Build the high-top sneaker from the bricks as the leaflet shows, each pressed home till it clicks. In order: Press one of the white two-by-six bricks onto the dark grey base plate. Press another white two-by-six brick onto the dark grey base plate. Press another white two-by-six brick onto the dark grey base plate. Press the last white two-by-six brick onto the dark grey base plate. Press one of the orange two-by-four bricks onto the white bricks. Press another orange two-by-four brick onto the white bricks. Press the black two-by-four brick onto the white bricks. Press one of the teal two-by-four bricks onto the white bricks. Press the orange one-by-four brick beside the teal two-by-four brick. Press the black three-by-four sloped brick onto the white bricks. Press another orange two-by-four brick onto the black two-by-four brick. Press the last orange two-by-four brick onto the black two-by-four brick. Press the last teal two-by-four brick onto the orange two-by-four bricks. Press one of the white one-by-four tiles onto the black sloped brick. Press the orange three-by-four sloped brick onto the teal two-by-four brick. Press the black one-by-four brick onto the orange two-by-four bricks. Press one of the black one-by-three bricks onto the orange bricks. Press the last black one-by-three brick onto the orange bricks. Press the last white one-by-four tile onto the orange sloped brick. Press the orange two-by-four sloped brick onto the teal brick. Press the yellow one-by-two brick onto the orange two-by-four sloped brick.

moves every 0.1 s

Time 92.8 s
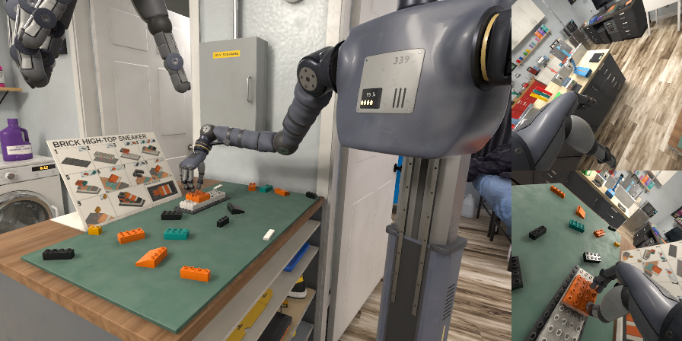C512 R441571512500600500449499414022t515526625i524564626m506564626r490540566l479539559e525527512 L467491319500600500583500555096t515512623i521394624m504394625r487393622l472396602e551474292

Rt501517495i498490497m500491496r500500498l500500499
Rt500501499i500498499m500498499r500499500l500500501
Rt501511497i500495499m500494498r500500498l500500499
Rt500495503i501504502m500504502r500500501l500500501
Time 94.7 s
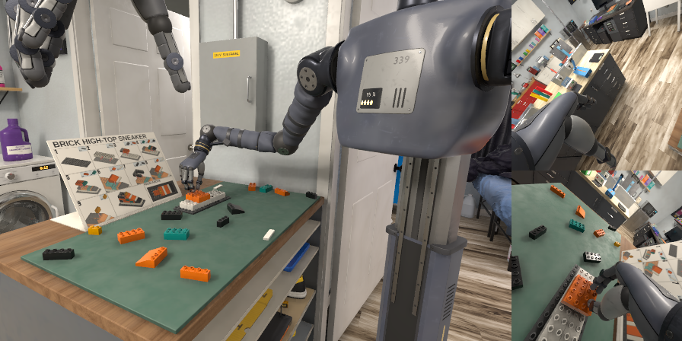C512 R441571512500600500449499414017t515531624i523563625m506563625r490540566l479539560e525527512 L467491319500600500583500555096t515512623i521394624m504394625r487393622l472396602e551474292

R500514500
R501516500
R502518501
R502519501i501501501
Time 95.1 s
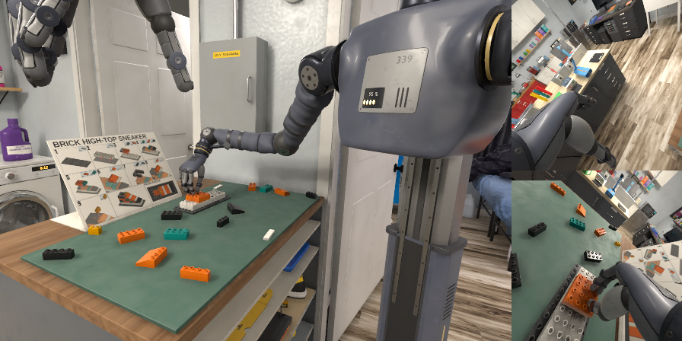C512 R441574512498600500449499414015t515531624i523561625m506562624r490540566l479539560e525528511 L468491318500600500583500555096t515512623i521394624m504394625r487393622l472396602e551474292

R501518502i501502501
Rt501505499i501500500m500499500r500500499l500500499
R501517502t501507499i500499500r500500497l500500497
R502511502
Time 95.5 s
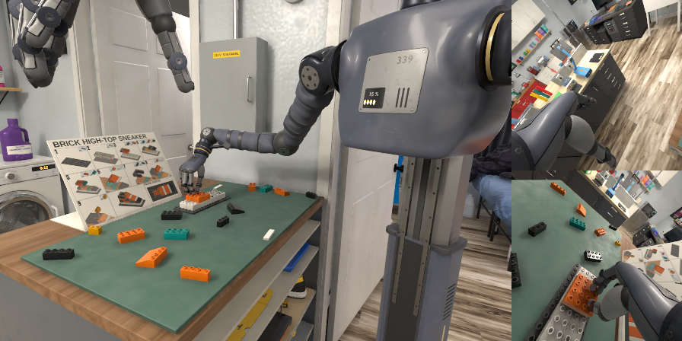C512 R441574512498600500449499414014t515532624i524560625m506562624r490540564l479539558e524528511 L468491318500600500583500555096t515512623i521394624m504394625r487393622l472396602e551474292

R502501502r500500497
R502493502t500501500i500502500m500502501
R501487502500500499500t500487501i500513501m500512501r500500501l500500501
R501484500t499473501i500525501m500524501r500500502l500500502
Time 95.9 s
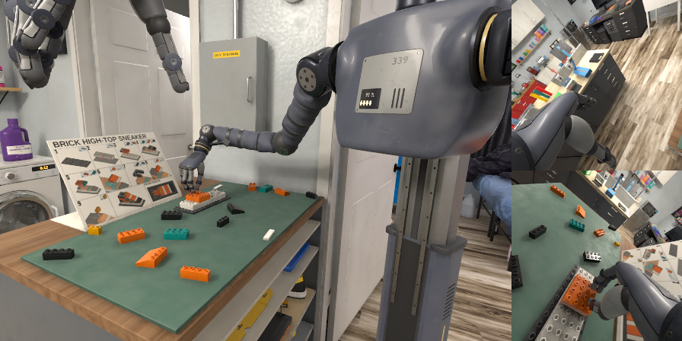C512 R441570512500600500449500414023t515529624i524567626m506568625r490540563l479539557e525527512 L467491319500600500583500555096t515512623i521394624m504394625r487393622l472396602e551474292

R501485499t500470500i500526500m500525500
R500489499t500479500m500517500r500500502l500500502
Rr500500502
R500500501
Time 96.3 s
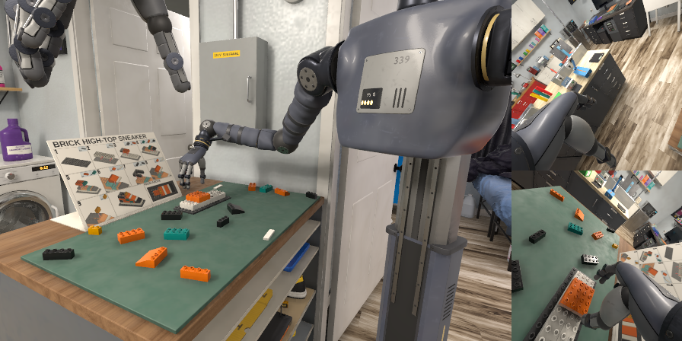C512 R441567512500600500449500414071t515504624i524589625m506589625r490540566l478539559e525526513 L467491319500600500583500555096t515512623i521394624m504394625r487393622l472396602e551474292

Ri500501500
hold
hold
R498500494500504500500
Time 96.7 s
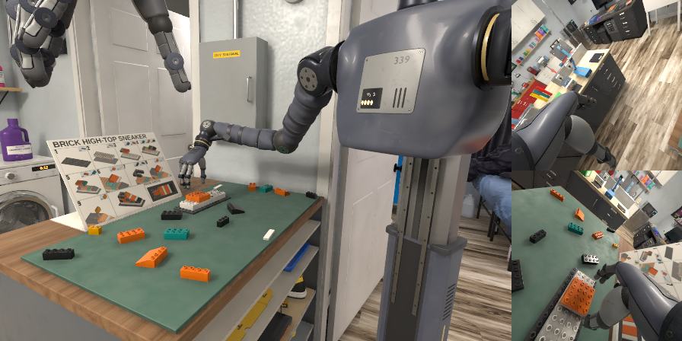C512 R441567512500600500448500414072t515503625i524590625m506590625r490540566l478539560e525526513 L467491319500600500583500555096t515512623i521394624m504394625r487393622l472396602e551474292

R495500487500510500500
R493501477500518500500
R490502469500525500500
R488504462500530500500e512524478
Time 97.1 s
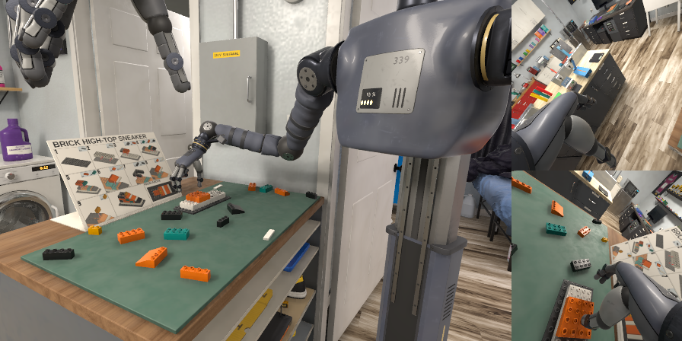C512 R438567501500600500425500434072t515503625i524590625m506590625r490540566l478539560e529531509 L467491319500600500583500555096t515512623i521394624m504394625r487393622l472396602e551474292

R487508458500533500500
R486511459500532500500
R487513463500530500500
R490513470500525501500
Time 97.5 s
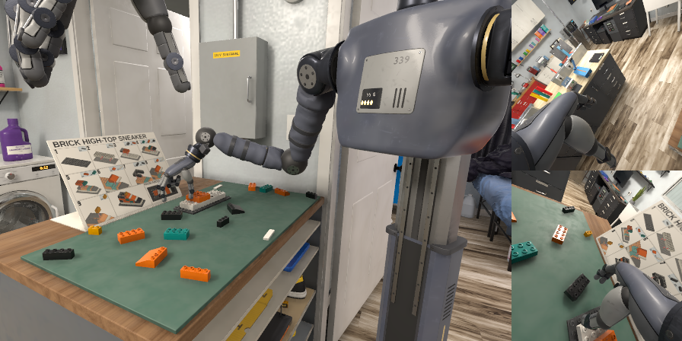C512 R432572484500600500403500474072t515503625i524590625m506590625r490540566l478539560e531542497 L467491319500600500583500555096t515512623i521394624m504394625r487393622l472396602e551474292

R492511476500519501500
R495508484500513500500
R497506490500509500500
R499505495
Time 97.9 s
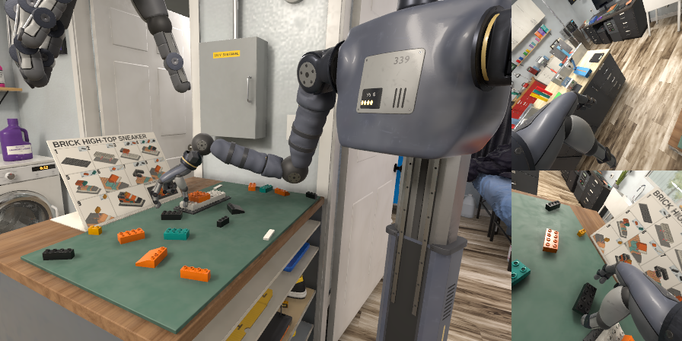C512 R429576478500600500400500492071t515503625i524590625m506590625r490540566l478539560e530547487 L467491318500600500583500555096t515512623i521394624m504394625r487393622l472396602e551474292

R500505499
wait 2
R500500500
hold
R500501500
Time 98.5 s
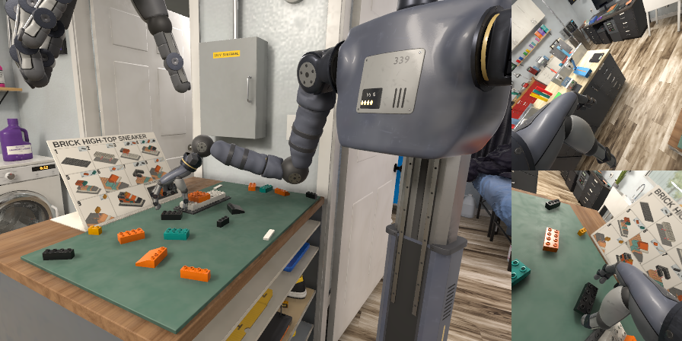C512 R429577478500600500400500492071t515503625i524590625m506590625r490540566l478539560e530547487 L467491319500600500583500555096t515512623i521394624m504394625r487393622l472396602e551474292

R500508500500501500500
R500515500
R500515499
R500511500t500504500i500495500m500496500
